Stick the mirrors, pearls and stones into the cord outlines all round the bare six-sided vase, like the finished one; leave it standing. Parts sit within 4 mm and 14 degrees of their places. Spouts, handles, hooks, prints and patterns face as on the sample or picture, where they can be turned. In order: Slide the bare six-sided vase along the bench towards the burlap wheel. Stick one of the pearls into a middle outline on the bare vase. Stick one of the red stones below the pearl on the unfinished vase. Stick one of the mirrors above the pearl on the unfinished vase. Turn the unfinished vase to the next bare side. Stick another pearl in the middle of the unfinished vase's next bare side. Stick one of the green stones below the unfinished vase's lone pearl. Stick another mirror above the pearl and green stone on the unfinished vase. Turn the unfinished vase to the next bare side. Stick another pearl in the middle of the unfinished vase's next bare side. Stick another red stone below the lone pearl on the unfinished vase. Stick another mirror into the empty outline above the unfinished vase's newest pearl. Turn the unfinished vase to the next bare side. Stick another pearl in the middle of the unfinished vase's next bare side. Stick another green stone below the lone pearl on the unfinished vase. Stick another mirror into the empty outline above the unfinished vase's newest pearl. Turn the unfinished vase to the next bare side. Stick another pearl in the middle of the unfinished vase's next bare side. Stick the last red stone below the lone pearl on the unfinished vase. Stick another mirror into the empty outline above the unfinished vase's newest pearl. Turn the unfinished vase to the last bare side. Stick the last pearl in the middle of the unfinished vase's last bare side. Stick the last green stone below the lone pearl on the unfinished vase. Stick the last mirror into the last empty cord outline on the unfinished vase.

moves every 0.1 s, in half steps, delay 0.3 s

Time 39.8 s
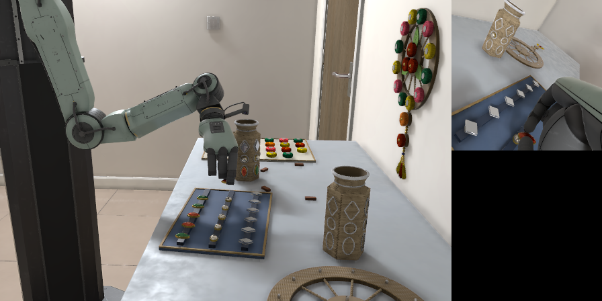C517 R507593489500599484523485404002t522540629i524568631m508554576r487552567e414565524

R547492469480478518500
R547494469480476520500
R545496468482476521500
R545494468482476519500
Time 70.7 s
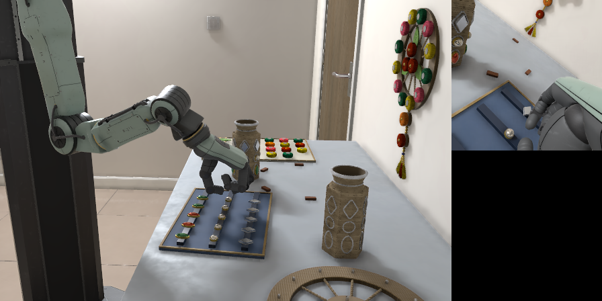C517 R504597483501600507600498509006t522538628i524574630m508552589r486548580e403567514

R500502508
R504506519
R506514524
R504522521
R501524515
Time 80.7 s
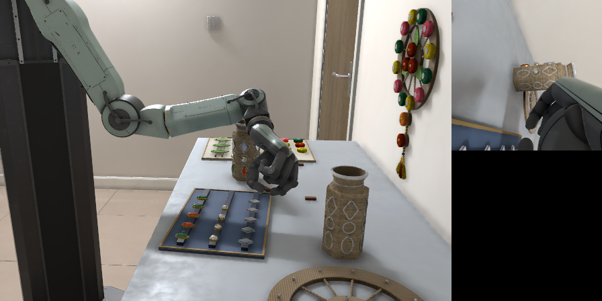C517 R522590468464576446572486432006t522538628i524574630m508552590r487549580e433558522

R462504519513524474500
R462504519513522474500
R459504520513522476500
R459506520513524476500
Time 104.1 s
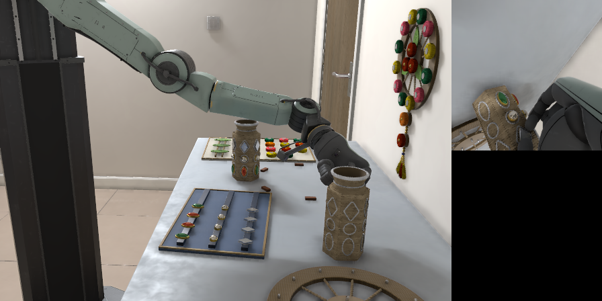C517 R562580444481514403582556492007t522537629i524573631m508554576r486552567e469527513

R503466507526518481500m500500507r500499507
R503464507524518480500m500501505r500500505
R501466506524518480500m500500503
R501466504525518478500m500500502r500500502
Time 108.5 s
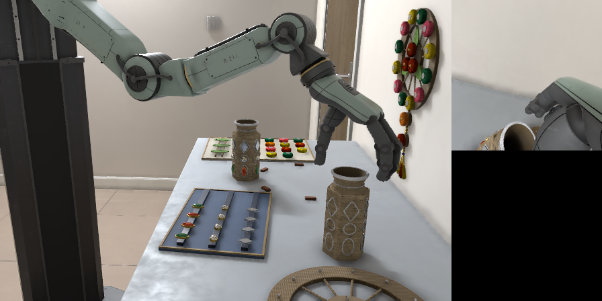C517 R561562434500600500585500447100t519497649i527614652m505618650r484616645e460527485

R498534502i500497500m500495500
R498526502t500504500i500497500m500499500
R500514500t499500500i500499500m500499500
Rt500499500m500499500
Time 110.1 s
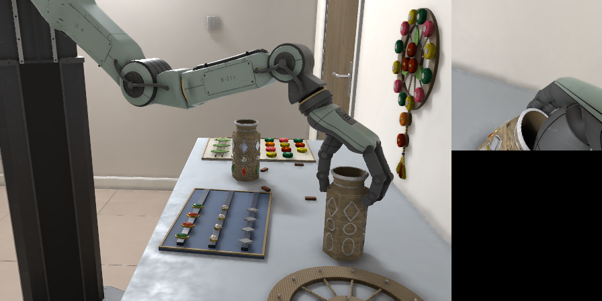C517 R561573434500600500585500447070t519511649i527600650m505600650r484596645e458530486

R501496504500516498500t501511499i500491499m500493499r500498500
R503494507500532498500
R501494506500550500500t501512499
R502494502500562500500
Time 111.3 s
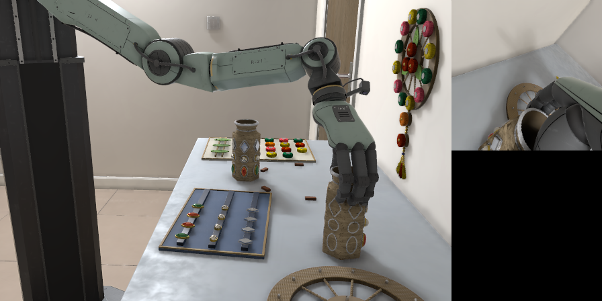C517 R561573435500600501512501401067t519512649i528599650m505599650r484594645e472515493

R499500504t501511500i499495500m500496500
Rt500504500i500498500m500499500
Rt500499500i501500500m500501500
Ri501500500r500501500
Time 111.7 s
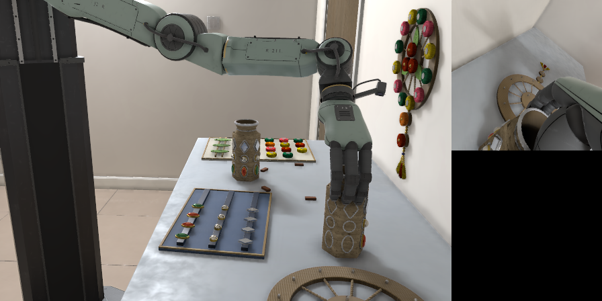C517 R561573436500600500495500400067t520513649i527599650m505599650r484594645e477505494

Rt500499500i500501500r500502500
Rt500499500m500501500
Rt500497500i500502500m500502500r500503500
Rt500494500i500506500m500506500r500508500
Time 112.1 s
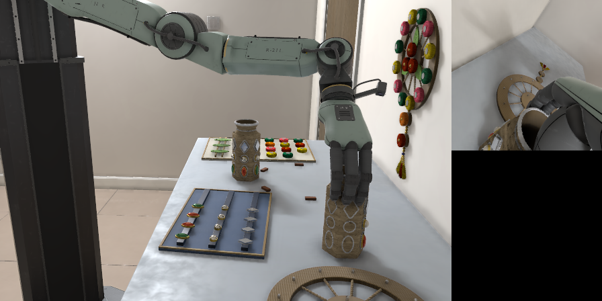C517 R561573436500600500496500400071t519511649i528601650m505601650r484595645e477505494

Rt500493500i500509500m500509500r500513500
Ri500505500m500505500
hold
hold
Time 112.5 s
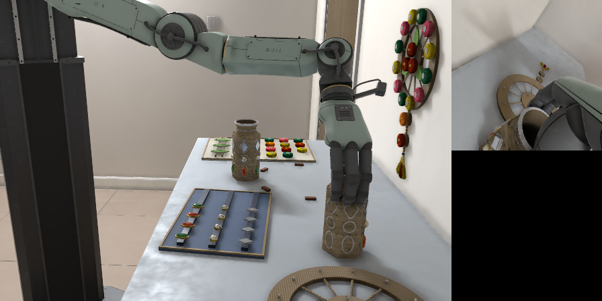C517 R562573436500600500496500400083t519506649i528608650m505608650r484604645e477505494

R498498500t500499500i499501500m500501500r500502500
R498486500t500495500i499504500m500504500r500505500
R500470500t500493500i500506500m500506500r500507500
R500448498t500495500
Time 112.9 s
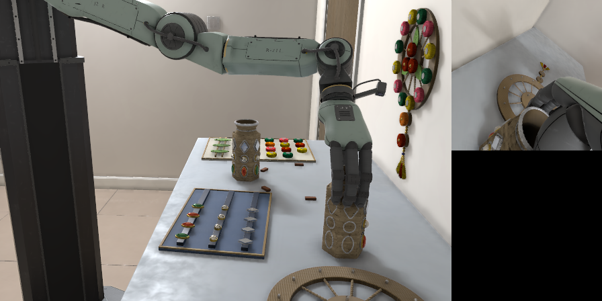C517 R561573436500600500496500400088t519503649i527610650m505610650r484610645e477505494

R500434500
R498440500
R498458500
R500480500
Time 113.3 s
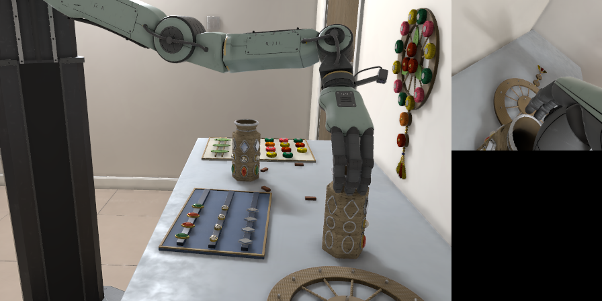C517 R562561436501600500496500400100t519497649i527615650m505615650r484616645e476507494

hold
R500500500
hold
hold
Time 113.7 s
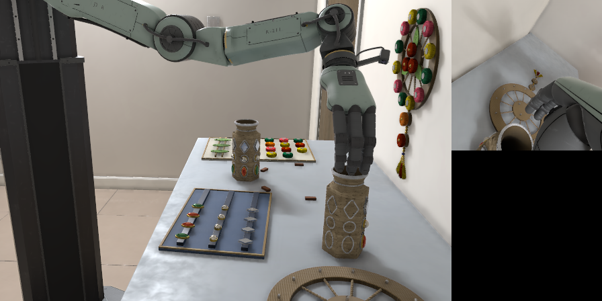C517 R561557436500600500496500400100t519497649i527615650m505615650r484616645e477506494

Rt500499500i499502500m500495499r500499500
Rt500496500i496505500m500473492r500481499
Rt500493499i494507499m501446469r501449482
Rt501493499i494507499m502448451r502438453
Rt500495499m506471452r502458442
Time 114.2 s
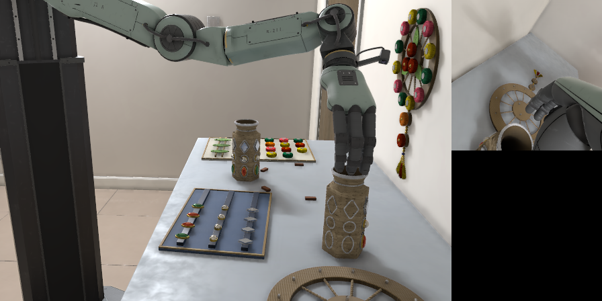C517 R561557436500600500496500400097t519495649i526618650m505605648r484610645e477506494

Rm502491474r502485462
Rt500499500m500498490r501498485
Rm500500497r501500493
Rm500500498r500501494
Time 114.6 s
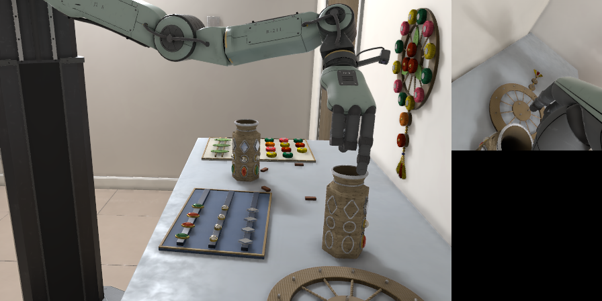C517 R561557436500600500496500400082t519487647i520625648m508553592r486548586e477506494

hold
R498498502500498500500t500502501i499493502
R489498506500492500500t500505501i499489501
R477500512500486500500t500508501i500487501
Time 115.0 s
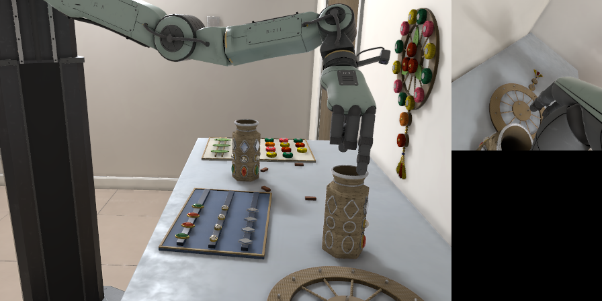C517 R561557436500600500496500400082t519487648i520625648m508552590r487549580e477506494

R468500516500482500500t500510501i500489500
R466500520502478500500t500509500i500491500
R463500521502476500500t500506500i500490498
R459502522502472498500t500504498i500490492
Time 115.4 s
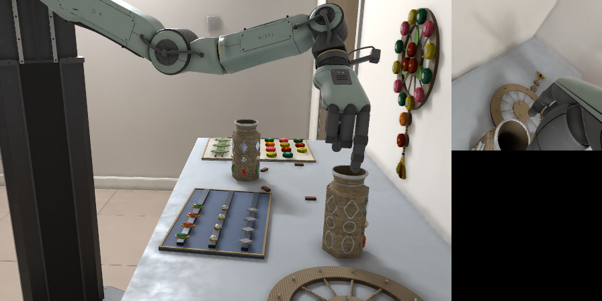C517 R556556439501600500508500400065t519496649i519609650m508552590r486549580e471518495

R454504526502468498500t500504499i501490487
R449506529500466500500t500507500i502491484
R447510528500466500500t500508499i502492489
R450516527502464498500t500509494i502491494
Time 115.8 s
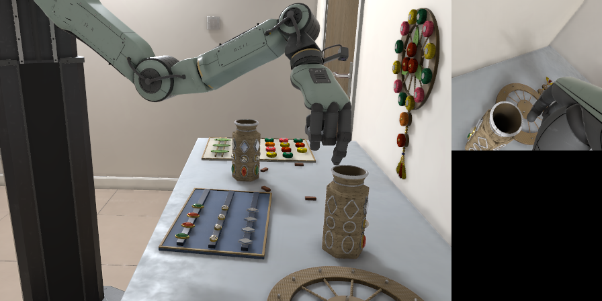C517 R548557444501600501527501404052t520503649i520595642m508552590r486549580e460533498

R452522525502464498500t501510487i502491499
R455526524502464500500t502511482i501490500
R456530524502464500500t502511486i501495500
R456534524504464499500t501510493i500495500
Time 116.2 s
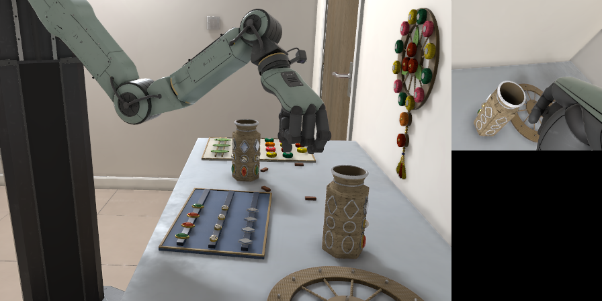C517 R537560450502600501552500415033t520515643i523583630m508552590r486549580e447546500

R459538522502464498500t500509498
R459542520502464498500t500507499i500497500
R461544523502464498500t500506500
R461546523502464500500t500503500
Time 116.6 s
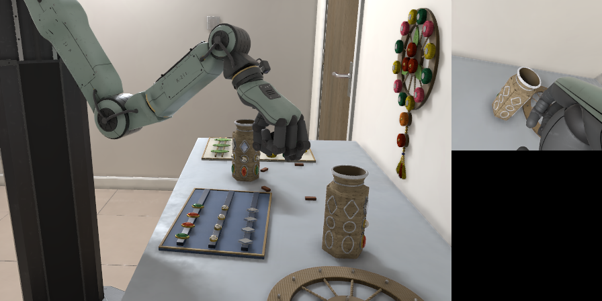C517 R528567455502600503574500432016t522529629i523576631m508552590r486549580e434555502

R461544521502466500500t500503500
R461544521502466498500t500503500
R461544521502464498500t500500499i500498499
R461546521502464498500t501503498i501495498m500500497r500500498
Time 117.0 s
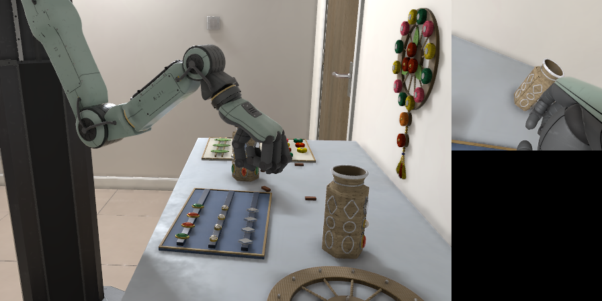C517 R519577461502600504589500455010t522535629i524575631m508552590r486549580e422561504

R461544521502464498500t500502500i500501500m499500500r500499500
R461544523502464498500t500502500i500499500m499500500r500499500
R461546523502464498500t500500501i500503501m500500502r500500501
R466540518502468500500
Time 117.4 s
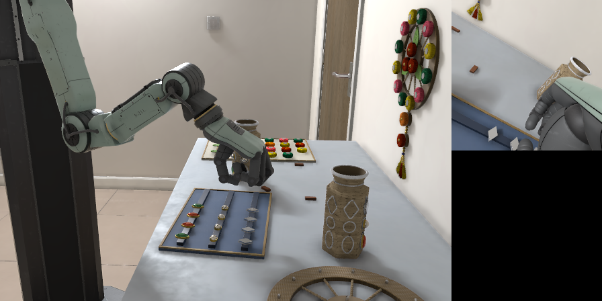C517 R510587465502600506598499481005t522538628i524572630m508552588r486548579e413564506

R473532515502474500500
R482522511500482500500
hold
hold
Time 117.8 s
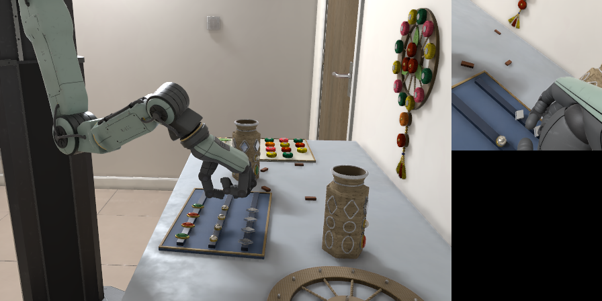C517 R503595470501600507600498506007t522538629i524575630m508552590r486548580e407566508

hold
R500500500
R501502506
R502506519
R503514525
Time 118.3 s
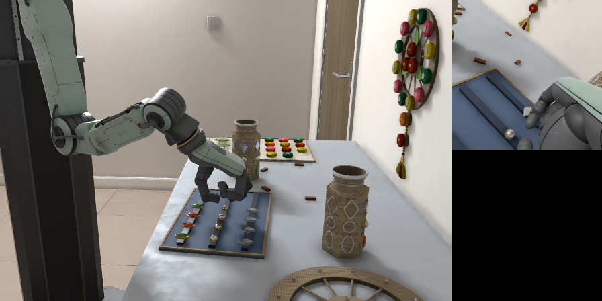C517 R502597470501600507600499509007t522538629i524575630m508552590r486548580e406566509

R504522523
R501524515
R501520506
R500512500
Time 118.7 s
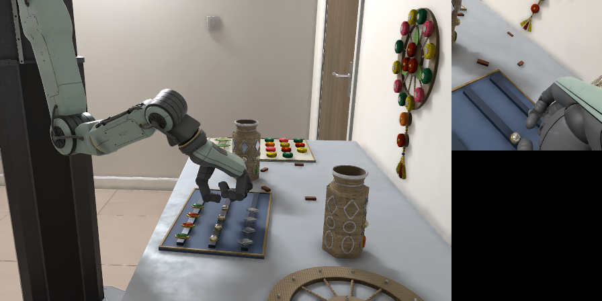C517 R502599474501600507600499509007t522538629i524575630m508552590r486548580e405566511

hold
R500502500
Rt500502500i500498500
Rt500505500i500495500
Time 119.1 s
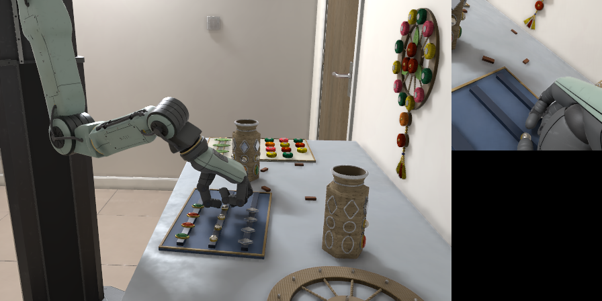C517 R502603475501600507600499509007t522538629i524575630m508552590r486548580e404567512

Rt500505500
Rt500499500i500495500
Ri500495500
Rt500500499i500499500
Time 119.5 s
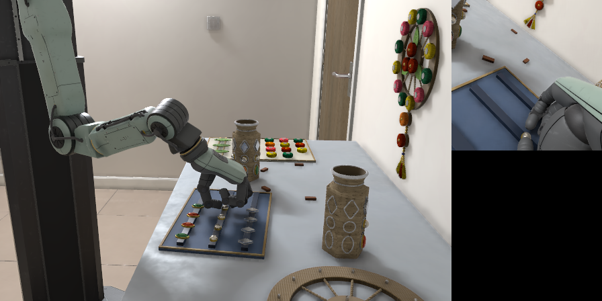C517 R502603475501600507600499509002t522540629i524571631m508552590r486548580e404567512

Rt500503498i500499498m500500499r500500499
Rt501505498i501497498m500500496r500500497
Rt501506497i501495497r500500496
Rt501506498m500500496
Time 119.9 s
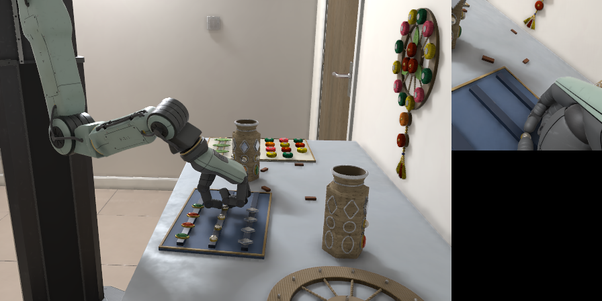C517 R503603475501600507600499509002t522539629i524569631m508552590r486548580e404567512

Ri501494497m500500496r500500497
Rm500500496r500500497
Rm500500496r500500497
R500500500502500502500m500500496r500501497
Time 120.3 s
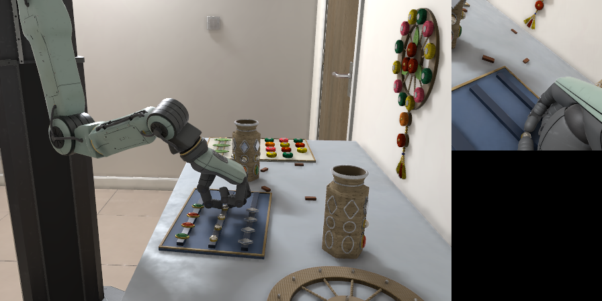C517 R502603475501600507600499509002t522540629i524569630m508552585r486548576e404567512

R502498500500500512500
R502496500498500520500m500500497r500501497
R502490500499500516500
R502482498496500509500m500501498r500501497
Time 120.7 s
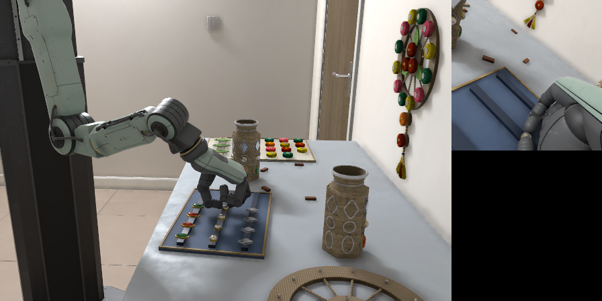C517 R502603476499600507600501509002t522540629i525569630m508553580r486549572e406566511

R506472501487498506500
R514466501476494506500
R531470498470490508500
R546480493467490510500
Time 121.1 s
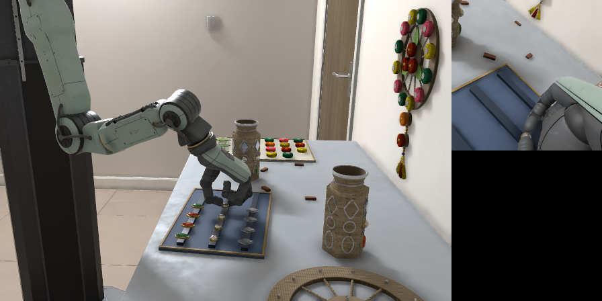C517 R503600475488599504599511509002t522540629i525569630m508553577r486550568e410565509

R555486489466490507500
R555490489466490507500
R555492489466490507500t501507497i501495498m500501499r500501500
R557492489466490507500
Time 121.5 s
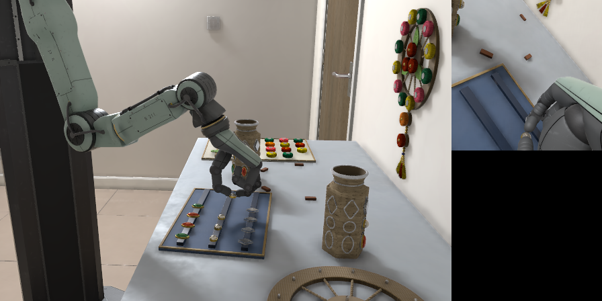C517 R510594473483597480597520512002t522540629i525569630m508553577r486551568e419562509

R557492489466490506500
R557492489466488506500
R556494487466488507500
R556494487464490507500
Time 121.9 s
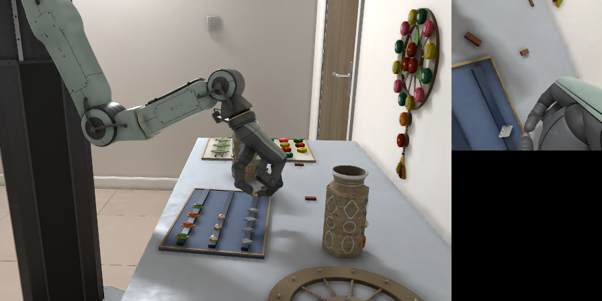C517 R522592469479587455595529513002t523540629i525569631m508554576r486551568e430558511

R556496487464490505500
R556496487466488506500
R556496487466488506500
R556496487468490506500
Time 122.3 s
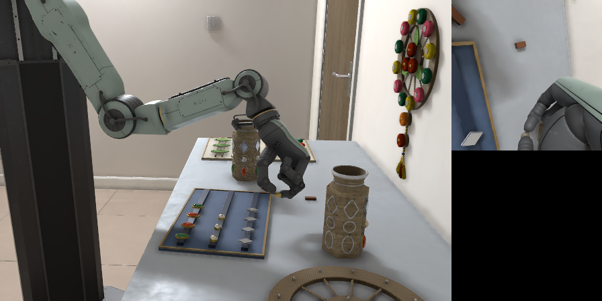C517 R535590465479571433592538511002t523540629i525569631m508554576r486551568e440554514

R559496481468490506500
R562496478468490506500
R554502476468490506500
R545506476468490506500
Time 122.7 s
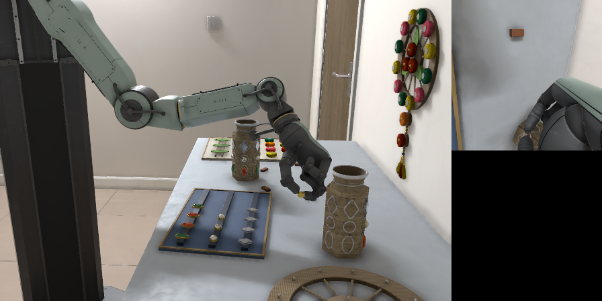C517 R549588461481548414588546507002t523540629i525569631m508554576r486551568e450547516

R535510476468488506500
R523512476468488506500
R513516476472490507500
R505520476476492506500
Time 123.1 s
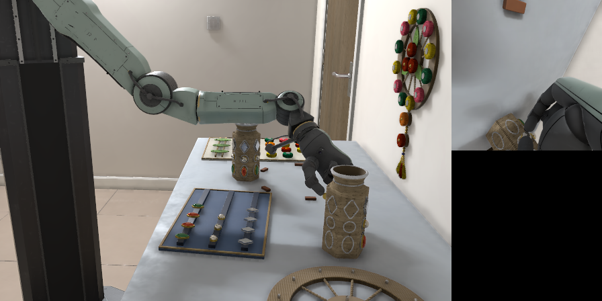C517 R560587455486524404585552500002t523540629i525569631m508554576r486551568e461537517

R500516482485494503500
hold
hold
R498500500500500500500
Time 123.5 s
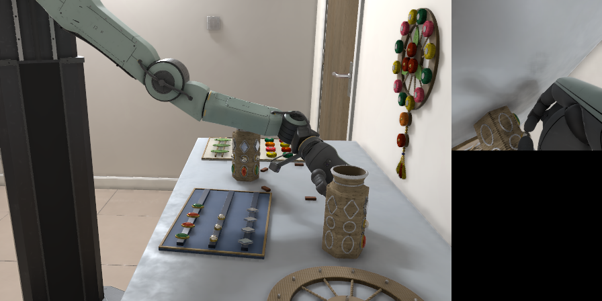C517 R562589451490506401583555496002t523540629i525569631m508554576r486551568e466531516

hold
hold
R500500492
R500500482500498500500
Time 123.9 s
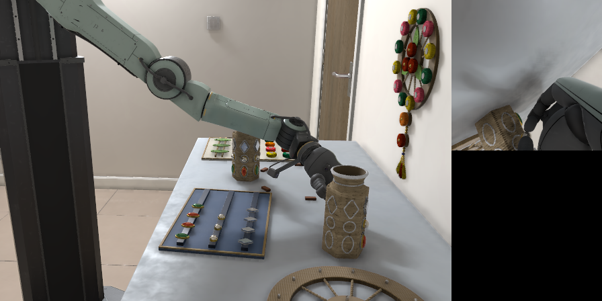C517 R562589450491505401583555496002t523540629i525569631m508554576r486551568e466531516

R498500477
R498500479
R499500484
R500500490
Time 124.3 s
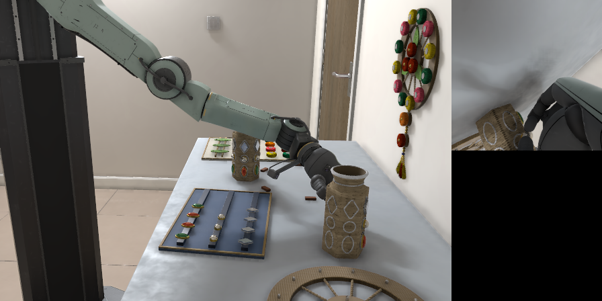C517 R562590448492505400583555496002t523540629i525569631m508554576r486551568e466531514

R501500494
R501500494
hold
R498500498t500506497
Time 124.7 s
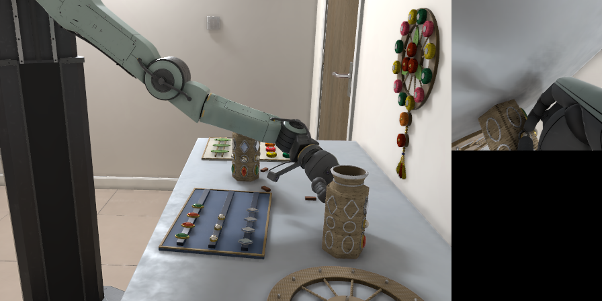C517 R562590445492505400583555496002t523540629i525569631m508554576r486551568e466531513

Rt500503499i500498499
Rt500499500i500501500
R500500498
Ri500501500
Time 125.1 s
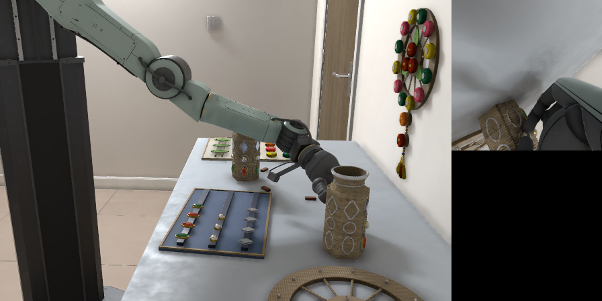C517 R562590444492505400583555496002t522540629i525569631m508554576r486551568e466531513

Rt500498500i499503500m500499504r500499503
Rm500499505r500498504
Rt500499500m500499506r500498505
Rt500501500m500499506r500499506
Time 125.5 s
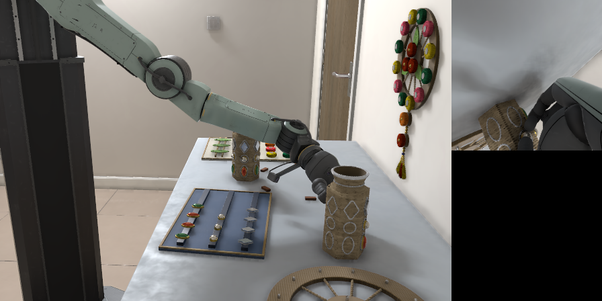C517 R562590444492505400583556496004t522540629i525571631m508554576r486551568e466530512

Rm500499506r500499506
Rm500500506r500499505
Rm500500503r500500503
Rm500500503r500500502
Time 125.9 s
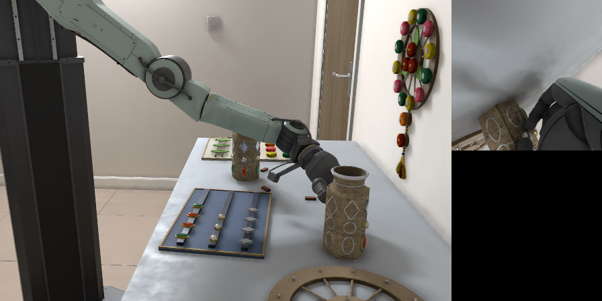C517 R562590444492505400583555496005t522539629i524573631m508552584r487549575e466530512

Ri500501500
R496498509502502498500t500499500
R494498521503504496500
R485494524504510489500
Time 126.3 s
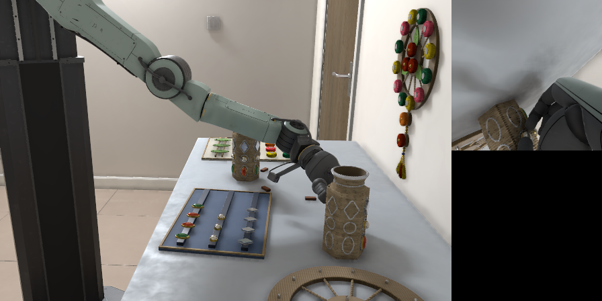C517 R562590444492505400583555496004t523539629i524574631m508552589r487548579e466530512

R474490517510518480500t500499500
R469488514513520474500
R469488512511522474500
R471490511511524474500
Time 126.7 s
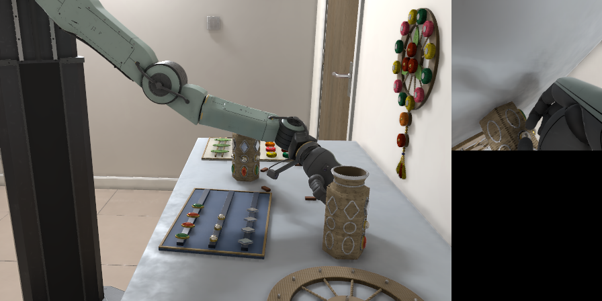C517 R559589448485511402587548492006t522539629i524574631m508552590r487548579e462536515

R473490511513524474500
R472492509513522476500
R470496508511522476500
R466496507511524474500
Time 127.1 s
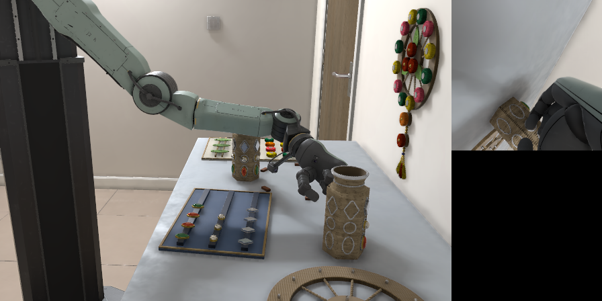C517 R552587451473526407593531481006t522538629i524574631m508552590r487548579e456542517

R464498507513524474500
R462498509513524474500
R458500508513524474500
R453502509513522474500
